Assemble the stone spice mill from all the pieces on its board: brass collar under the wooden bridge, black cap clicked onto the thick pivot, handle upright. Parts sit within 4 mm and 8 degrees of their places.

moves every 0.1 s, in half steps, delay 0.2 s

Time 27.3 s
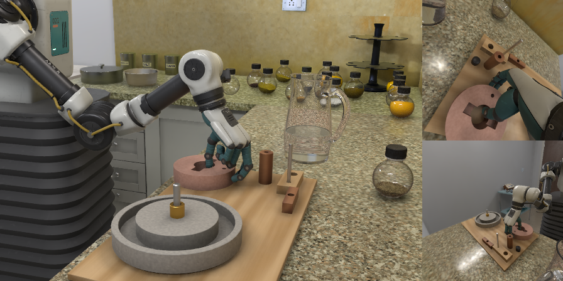C517 R507589487477597511587526457050t515514624i524579625m507579625r490540566l479539559e433574519

Rt500499500i500501500m500498500
Rt501516497i499493498m499494498r500500499l500500499
Rt502532491i498485496m499487495r500500497l500500497
Rt504543484i498479494m499480492l501500497
R498494500m499481493r500500497
R498488500t504542484i498478494m499479493r500500497l501501498
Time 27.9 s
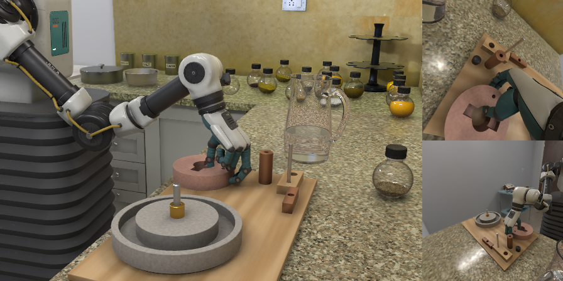C517 R507591487477597511587526457040t515518624i524574625m506574625r490540564l478539558e433574519

R499474502l500501498
R500458502m500479493r500500497l500500498
R501442496l500500498
R502430481r500501497l500501498
R504428464500498500500
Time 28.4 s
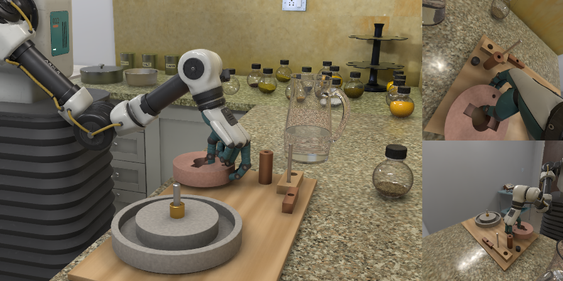C517 R507587487478597511587525457039t515519624i524574625m506574625r490540560l479540554e434573519

R508432447
R507440435500496502500r499501499l500501499
R505446429
R504452425500498502500
R502456423500498500500r500501499l500500499
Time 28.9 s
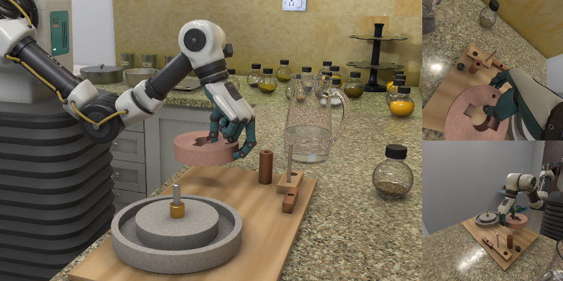C517 R509572477478597511587525458039t515519624i524574625m506574625r490541557l478541552e440566508

R499458422500496500500
R495462421
R493464419500496500500
R489468420
R484468419500496500500
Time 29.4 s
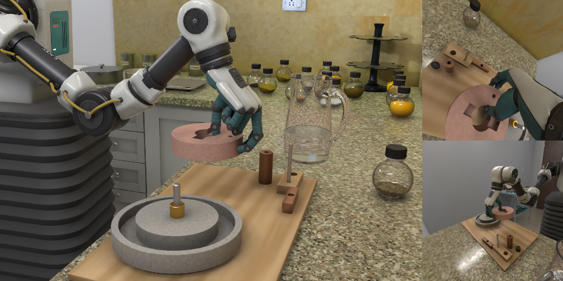C517 R509563457477597510588525461039t515519624i524574625m506574625r490542556l478542551e443557490

R481472420500496502500
R474476420
R470480421500496500500
R466488426
R463496433500496500500
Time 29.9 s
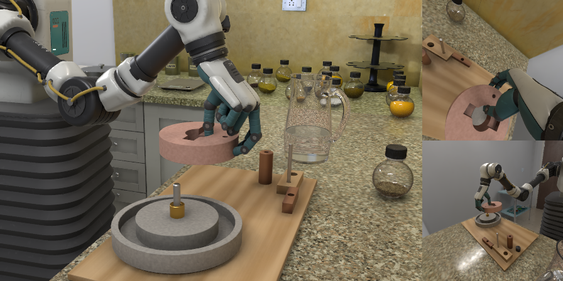C517 R505557434476597510590526464039t515519624i524574625m506574625r490542556l478542551e439547473

R469506450
R478514468499498502500
R489512488
R496506499
hold
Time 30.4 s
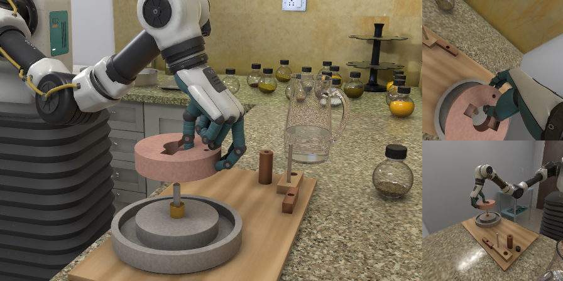C517 R498559421476597509591526466039t515520624i524574625m506574625r490542556l478542551e433546465

hold
hold
hold
R497508503
R497524503
R497538503
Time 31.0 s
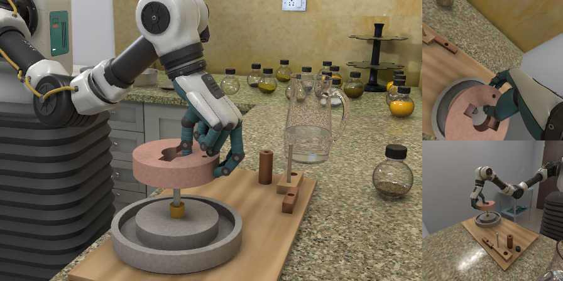C517 R498560420476597509591525466039t515519624i524573625m506574625r490542556l478542551e433547465

R499540502
R497544505
R497544505
R497536505
R499526502
